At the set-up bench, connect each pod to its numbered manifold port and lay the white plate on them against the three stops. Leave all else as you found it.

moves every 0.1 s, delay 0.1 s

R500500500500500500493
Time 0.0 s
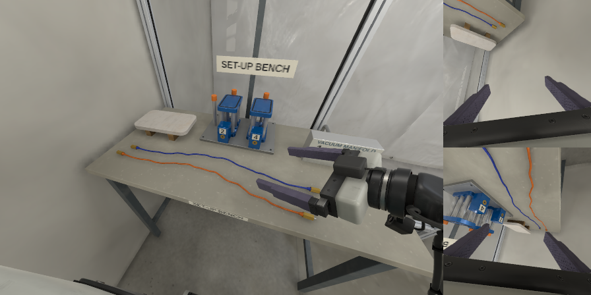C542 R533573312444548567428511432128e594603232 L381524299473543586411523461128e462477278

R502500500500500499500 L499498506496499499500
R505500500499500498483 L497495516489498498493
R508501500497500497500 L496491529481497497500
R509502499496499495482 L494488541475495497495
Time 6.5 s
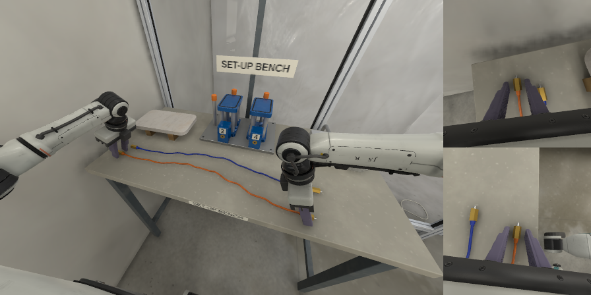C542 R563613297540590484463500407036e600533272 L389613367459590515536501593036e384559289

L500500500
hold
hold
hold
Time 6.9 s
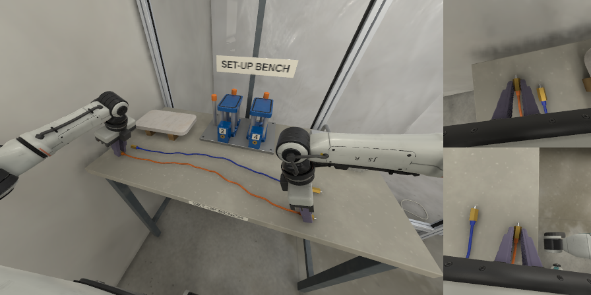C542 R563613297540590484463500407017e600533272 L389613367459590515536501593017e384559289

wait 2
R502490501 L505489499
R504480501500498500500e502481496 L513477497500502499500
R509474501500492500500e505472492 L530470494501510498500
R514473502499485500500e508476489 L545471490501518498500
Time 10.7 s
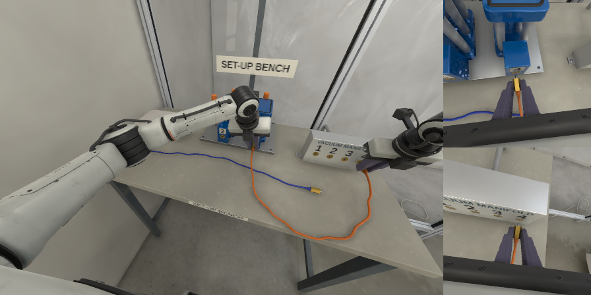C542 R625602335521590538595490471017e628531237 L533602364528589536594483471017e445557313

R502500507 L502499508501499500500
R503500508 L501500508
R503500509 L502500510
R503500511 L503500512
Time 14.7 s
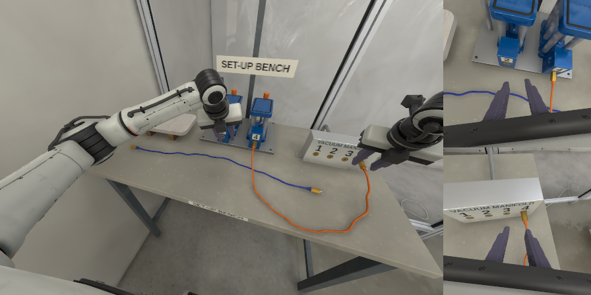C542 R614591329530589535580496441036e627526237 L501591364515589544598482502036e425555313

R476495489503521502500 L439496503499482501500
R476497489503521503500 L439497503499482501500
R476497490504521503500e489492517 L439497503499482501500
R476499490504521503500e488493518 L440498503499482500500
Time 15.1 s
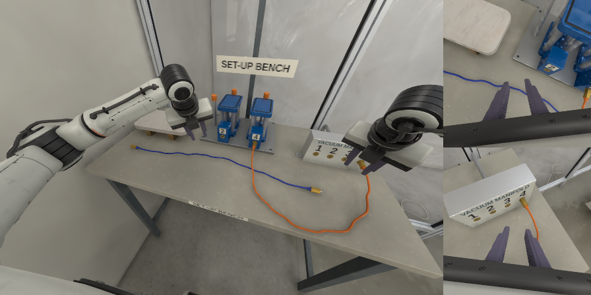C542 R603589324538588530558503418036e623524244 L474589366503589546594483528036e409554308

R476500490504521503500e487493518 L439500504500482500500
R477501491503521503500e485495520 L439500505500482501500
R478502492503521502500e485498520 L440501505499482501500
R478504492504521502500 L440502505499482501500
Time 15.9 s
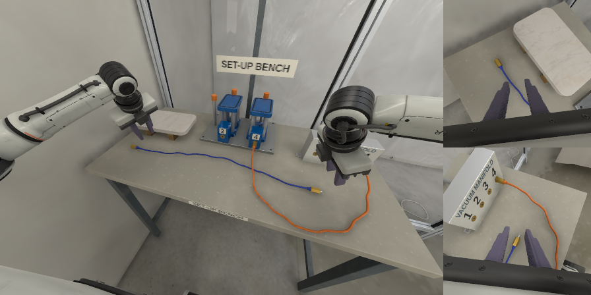C542 R583591317546588513497516401036e611521260 L420590370478589539564483575036e386551293

R488509498503518502500 L451510506500480501500
R491510498502514502500 L462512506500482501500
R495510500502509501500 L477512505500488501500
R498510501501504501500 L489510503500494500500
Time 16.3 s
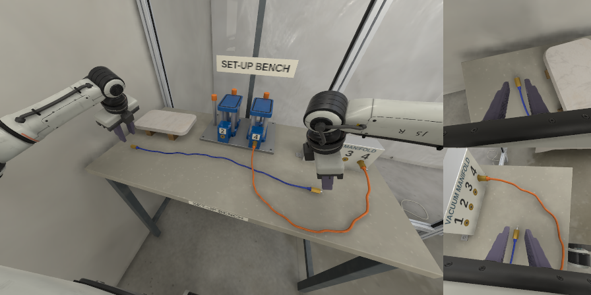C542 R578595316546589506472520406036e606524266 L401595373467589530540484590036e383551291

R500506501 L496506502
L499502501
R500500500500500500500
hold
R500502501499500500500 L500502500499499501500
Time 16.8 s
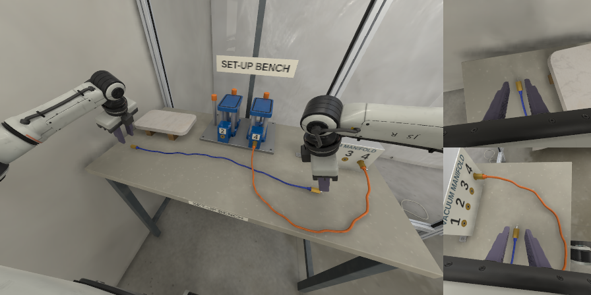C542 R578597316545589505470521407036e605525267 L399597374466589529537484592036e384552291

R501512504495500501500 L502511503497498502500
R503522507491500503500 L504521507494496503500
R502528507488500504500 L503528507490495504500
R501528505487500504500 L502528504490495503500
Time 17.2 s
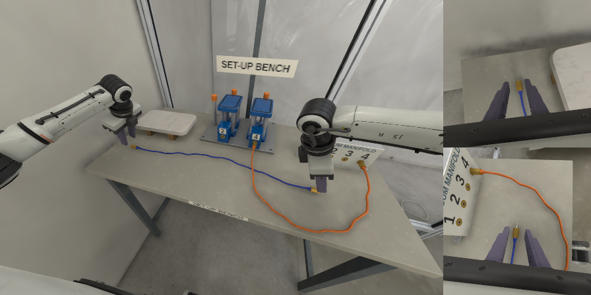C542 R579602318543590498469513406036e604528269 L400602375463590523534490593036e388554295

R501522502492500503500 L501523502494496502500
R500514501 L500515501
R500506500 L500506500
R500502500
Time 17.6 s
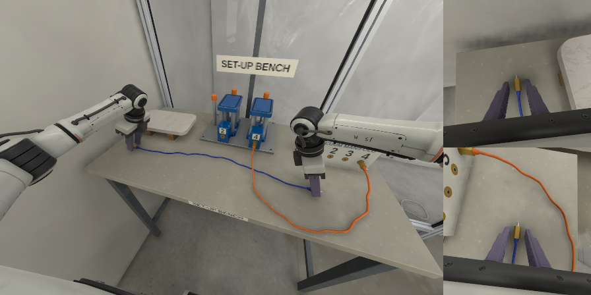C542 R579612319539591487469499405036e600534272 L400612376459590512529501596036e396557300

hold
R501500500500500500464 L500500500500500500464
hold
R500500500
hold
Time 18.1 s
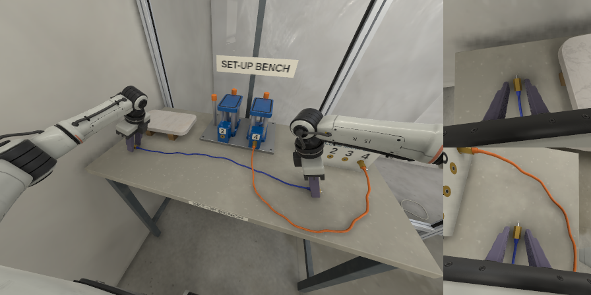C542 R579613319539591487469500405036e600534272 L400613376459590512529500596036e396557300

hold
hold
hold
hold
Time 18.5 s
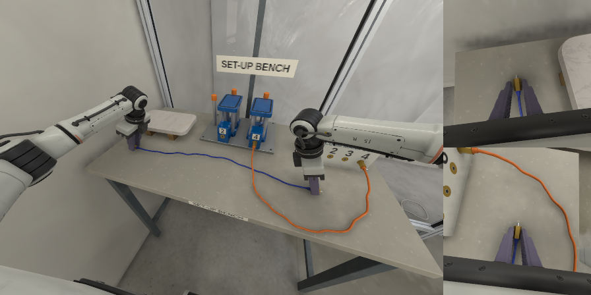C542 R579613319539591487469500405017e600534272 L400613376459590512529500596018e396557300

hold
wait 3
R500488500500499500500 L504488499500501500500e497492499
R501475499500497500500 L510475496500503500500
R504468498500488500500 L524468491501513499500
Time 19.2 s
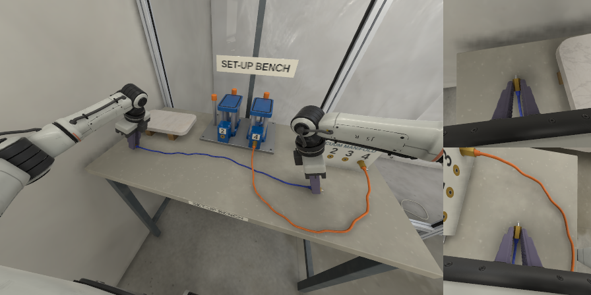C542 R579609319540591488470500405017e600533272 L401609376459590513530500595017e396556300

R506468498500478500500 L539468487500523499500
R507473498500473499500 L549472485500527499500
R509479499499472499500 L554479484500528499500
R510485500499473500500 L557486484500528499500
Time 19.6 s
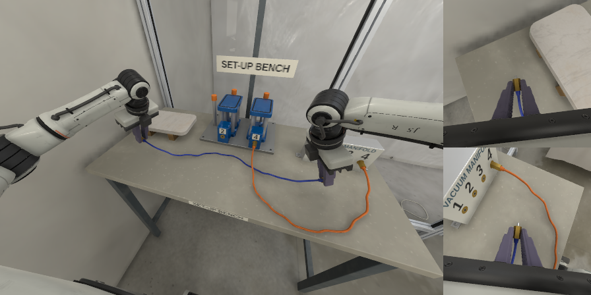C542 R582597318542591502504500400017e606526266 L419596370467590527561498580017e392553298

R510489501499473500500 L559490486500527499500e506498505
R510493502499473500500 L560494487499526499500e510498508
R511495504499473500500 L560496488500526499500
R512498505500473500500 L560499489500527499500
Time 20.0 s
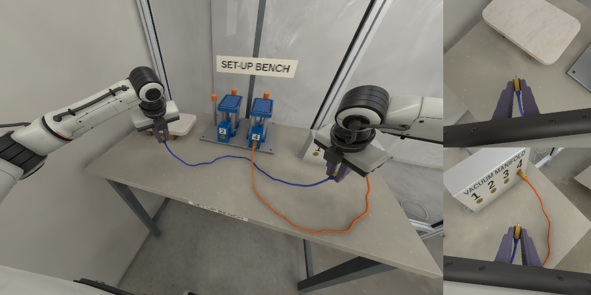C542 R586592319538591518544499410017e614523257 L445592364481591538587498549017e395552300

R512501507500473500500e517502476 L560501491500527499500
R513504510500473500500e515503477 L561504494500526498500
R513506514500473500500 L561506498500527498500
R514510519500473500500 L559510504500528499500
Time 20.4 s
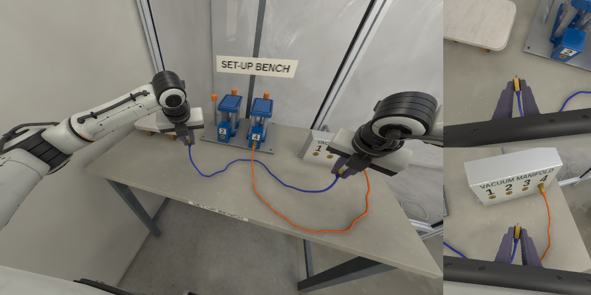C542 R592593323527591532577499436017e622524246 L472593360500591542599496510017e404554305

R515513523500474499500 L555514511501527498500
R514516525500479499500 L544516517501521498500
R512515526500486500500 L531515520501514499500
R508512521500493500500 L518512518501507499500e513501504
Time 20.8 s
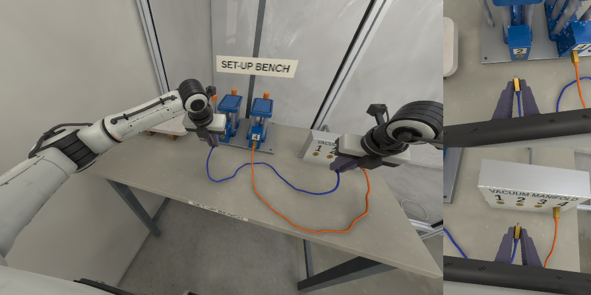C542 R598599333515591539594498466017e625529242 L494599365516590540596495474017e415557309

R504508514 L508509514
R502503507 L502504508
hold
hold
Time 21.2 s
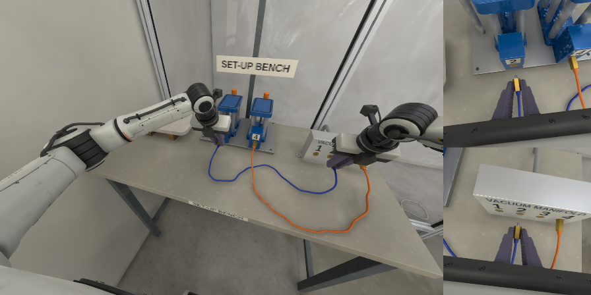C542 R600602338514591539595498470017e624531245 L498603370518590540595494470017e420558311

hold
hold
hold
hold
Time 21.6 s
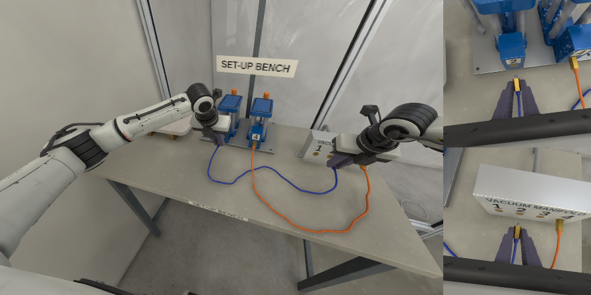C542 R600602338514591539595498470017e624531245 L497602370518590540595494470017e419558311

hold
hold
R501501503 L501499505499500500500
R502501507 L502499509
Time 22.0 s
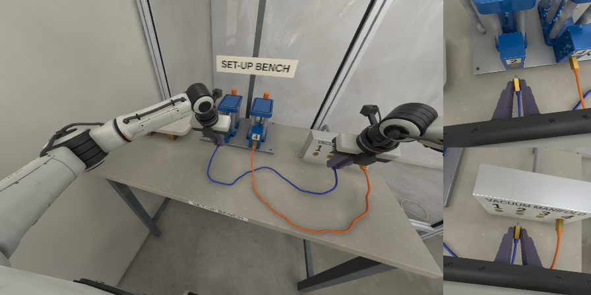C542 R600602339514591539595498470017e624531245 L497603370518590540595494470017e419558311

R502501509 L503500510
R503500509 L503500509
R503499508 L502500508
R502499508 L502500508
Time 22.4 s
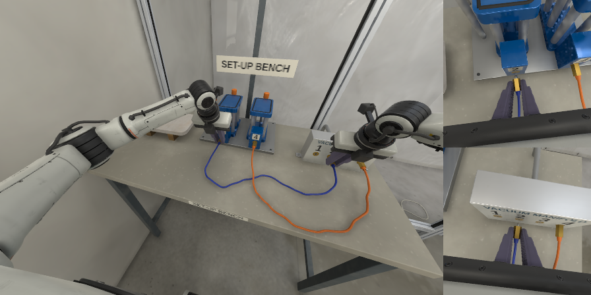C542 R602603342514591539595499470017e623531247 L498602375518590539595494470017e422557312

R502500508 L503500508
R502500507 L502499508
R503500509 L502500509
R503500511 L503500511
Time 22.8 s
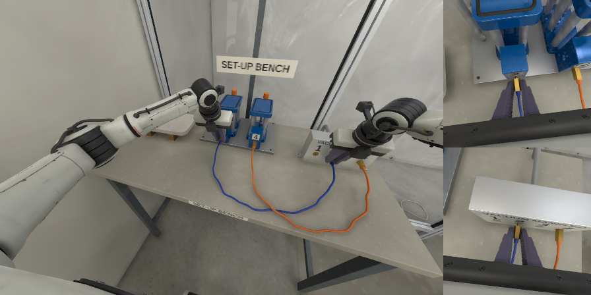C542 R602602345514591538595499470017e621532250 L499602377517591538595494470017e425557313

R504500513 L503500513
R504500514 L504500514
R504500513503499499500 L503500514
R503500510 L502500510
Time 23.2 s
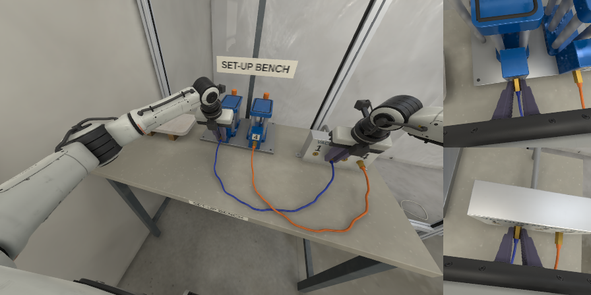C542 R603603347513592537595498470017e620532253 L500602379517592537595494470017e428556314

hold
hold
R502500506 L501500507
R500500502 L500499503
R499500499 L499499500
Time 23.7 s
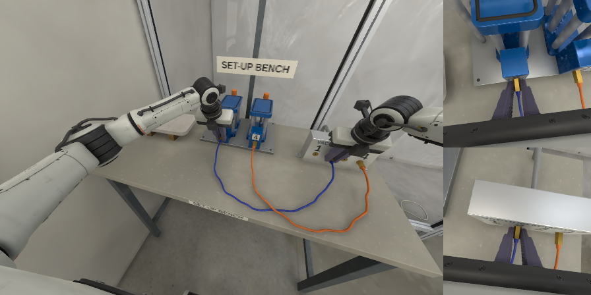C542 R603603347514592538595498470017e620532252 L500603379517591537595494470017e427556313

R499499497 L499499498
R498499497 L498499497
R498499497
hold
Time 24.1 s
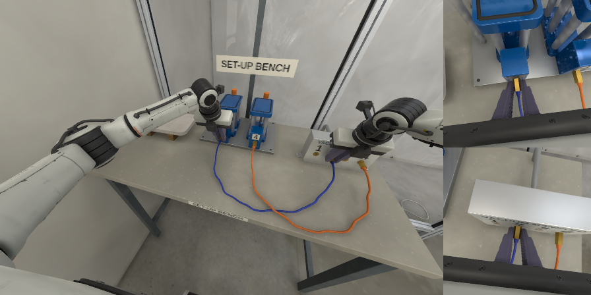C542 R603602345514591540595498470017e621532249 L499602378518590539595494470017e425557312

hold
R500499499500500500500 L500499499500500500500
hold
hold
hold
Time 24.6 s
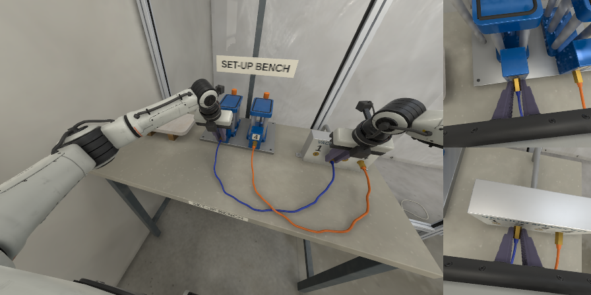C542 R603603346514591540595498470017e621532250 L500602378518590539595494470017e425557312

R500499500 L500499500
hold
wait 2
R500500500500500500519 L500500500500500500519
hold
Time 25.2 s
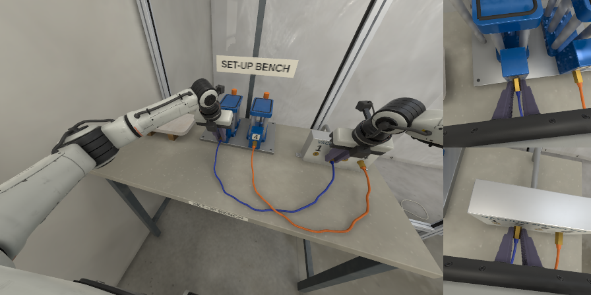C542 R603603346514591539595498470017e621532250 L500602378518590539595494470017e425557312

hold
hold
hold
hold
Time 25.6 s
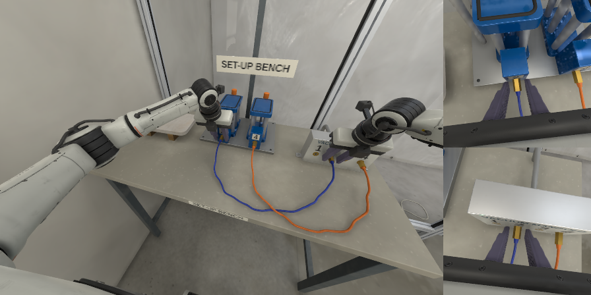C542 R603602346514591539595498470036e621532250 L500602378518590539595494470036e425557312

R500498498 L498498498
R498493494 L493489494501500501500
R496487490 L483480491504500503500
R496480487 L463480491511498507500
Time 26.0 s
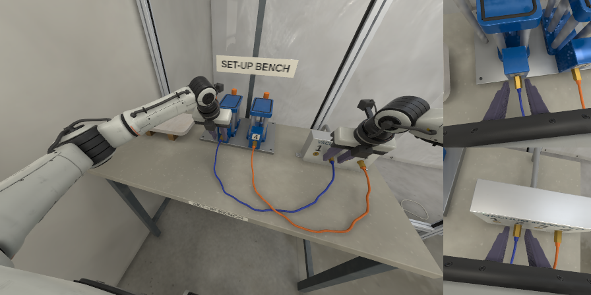C542 R602600344514591540595498470036e622531249 L497599376517590541595496470036e424556312

R495476485 L446485493518498510509
R493476482 L438492498522499511500
R493478480 L438496502525501512517
R494480478 L442497504525504513500e450500468
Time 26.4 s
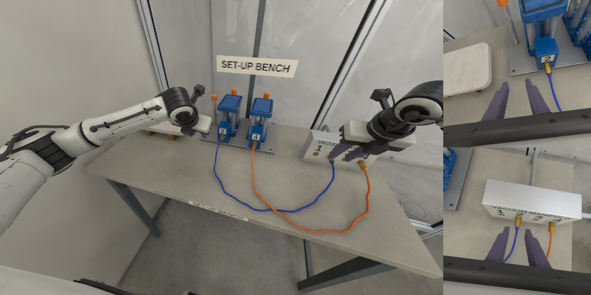C542 R600590337514591540596498470036e624528244 L474593375504576565595518474050e405556306

R493482477 L447495505524506514508e455497466
R493486479 L453494506523508516500e461496466
R494491482 L459494506521510518503
R496495487 L463494506519512519500
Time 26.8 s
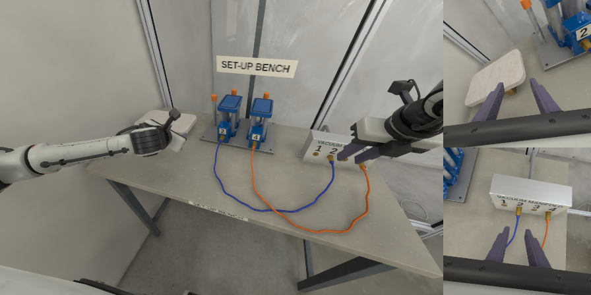C542 R597583327514591540595498470036e627525237 L451591377499547588584548476064e385555291

R498497491 L466495506517513520500
L470496506516513521500
R500500499 L473497506515513522500
L475498506513513523500
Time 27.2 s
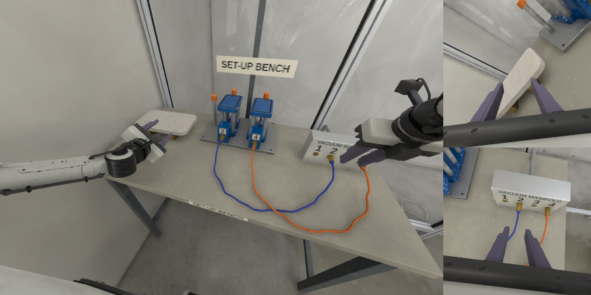C542 R596582324514591540595498470036e628525235 L437589380506523597560577478064e373552277

L476501507511512524500
L477503508510512525500
L479507508509511524500
L482512509507509522500
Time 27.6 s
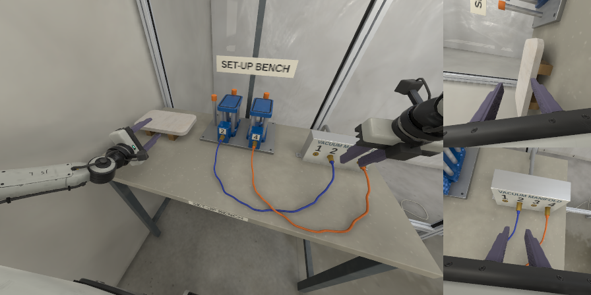C542 R596582324514591540595498470036e628525235 L426590383519512598523596484064e368548269

L487516509505507519500
L493517508503504512500
L497515506501501506500
L499508503
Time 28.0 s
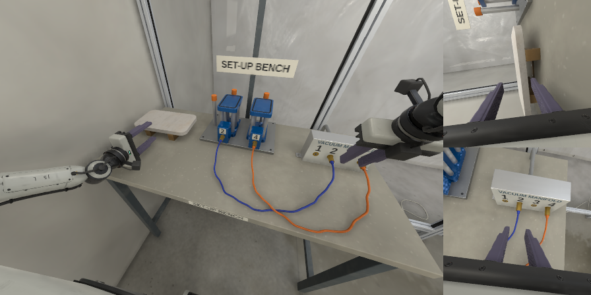C542 R596582324514591539595498470036e628525235 L422597386525510596498599490064e369550269

hold
hold
L501500502
L503502510
L505503521500501500500
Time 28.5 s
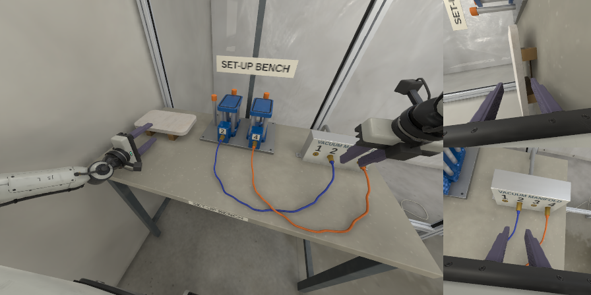C542 R596582324514591539595498470036e628525235 L422599387524511596497599490064e369551270

L508503532e514510523
L510503539
L511502542
L511502541
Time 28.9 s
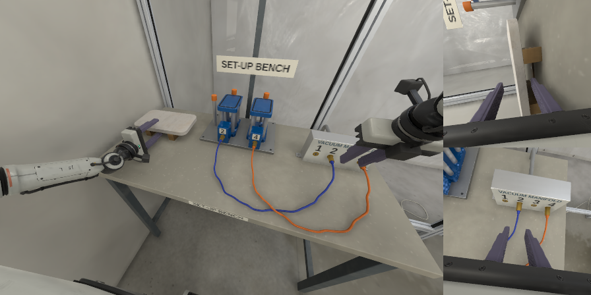C542 R596582324514591539595498470036e628525235 L425600400526510596497599490064e375556279

L509500536
L507500529
L504500521
L503500513
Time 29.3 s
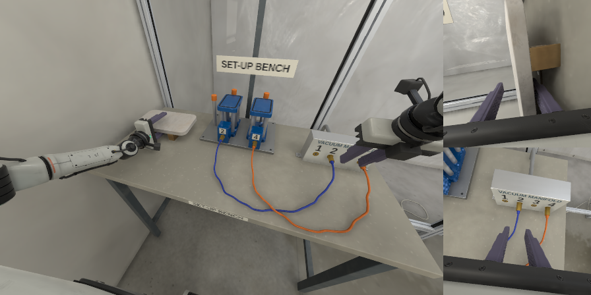C542 R596582324514591539595498470036e628525235 L429600416526511596497599490064e385561289

L501500506
hold
hold
L500501500500500500460
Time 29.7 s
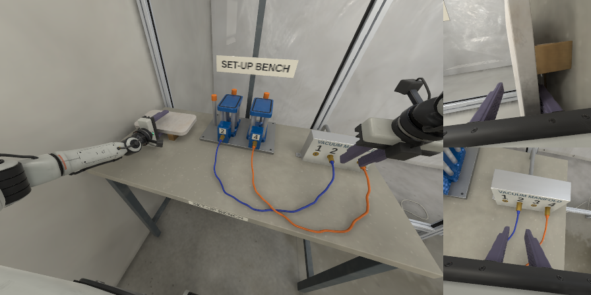C542 R596582324514591539595498470036e628525235 L430600420525511596497599490064e387562291

L500501500500500500460
L501500500500500500460
hold
L500500500
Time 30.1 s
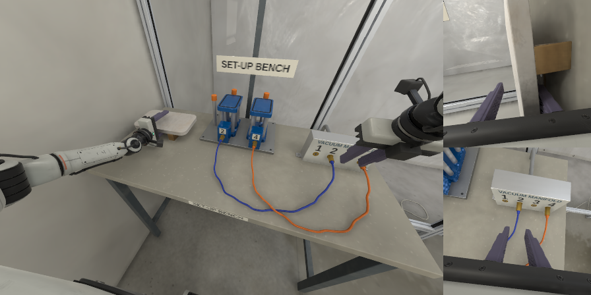C542 R596582324514591539595498470036e628525235 L430600420525511596497599490057e388562291

L500495501500499500460
L499494502500499500474
hold
hold
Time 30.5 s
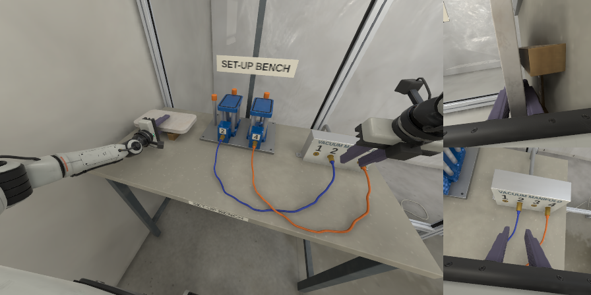C542 R596582324514591539595498470036e628525235 L431601419525509596498600491025e388563291

L499498501
L499498501498500500500
R500500499
hold
hold
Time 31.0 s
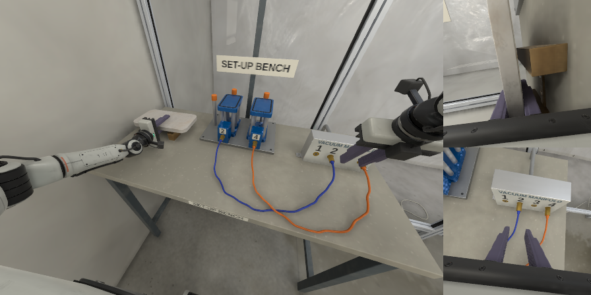C542 R596582324514591539595498470036e628525235 L431601419525508596498600492020e388563291

L499486500
L499473499498500500500
L501455497501501499500
L504436495e486473494
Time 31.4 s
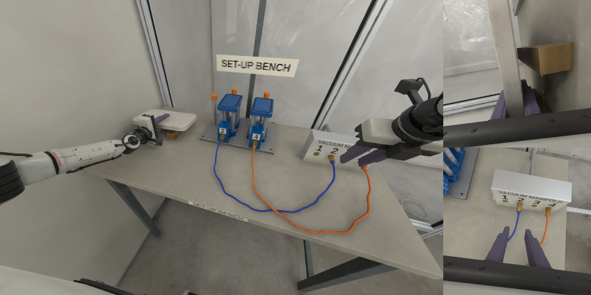C542 R596582324514591539595498470036e628525234 L431598418525514596496599486020e386560290

L509426494506500498500e488468496
L515424492506500499500e491470497
L523427491506501499500e495474499
L529432490506502498500e498475501
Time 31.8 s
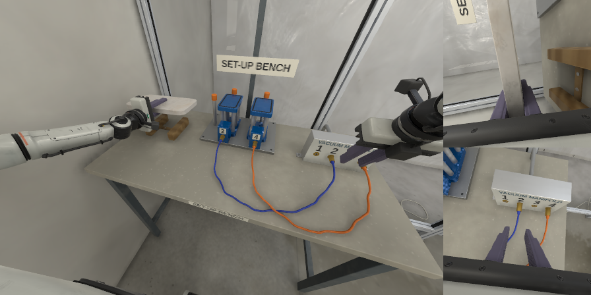C542 R596582324514591539595498470036e628525234 L435575415525512596497599489020e381548288

L538441488506503498500
L544449488506502499500
L549457489506502499500
L552463489
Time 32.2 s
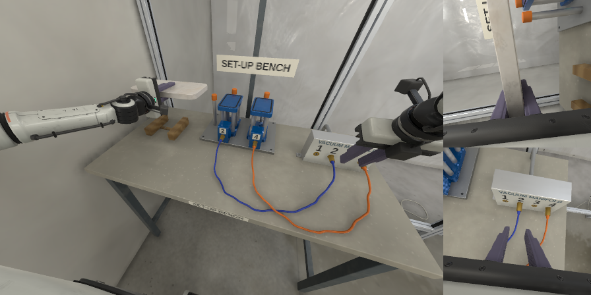C542 R596582324514591539595498470036e628525234 L450557411526508596498600492020e382539290

L553470489505503499500
L554476489505503499500e525496521
L554480490505502498500e527497521
L555484491504502498500e532498522
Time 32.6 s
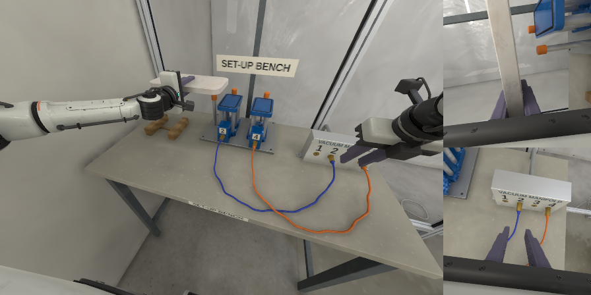C542 R596582324514591539595498470036e628525234 L473551407527505596498600495020e392536298

L554488492505503498500e535500521
L553491493
L553494494504502499500
L553495495504502499500
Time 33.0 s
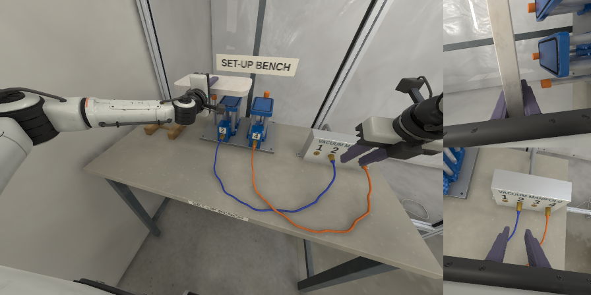C542 R596581324514591539595498470036e628525234 L497551404529502596500600498020e407536308

L552500496e543506513
L549503498503502499500
L542504499
L533505501
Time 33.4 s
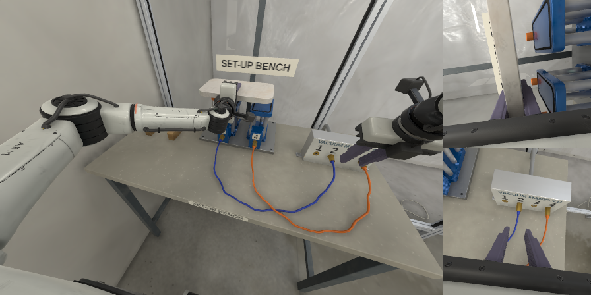C542 R596582324514591539595498470036e627525234 L519558404531501595500600499020e427541314

L523504503503500499500
L516503504
L509500503
L504497502
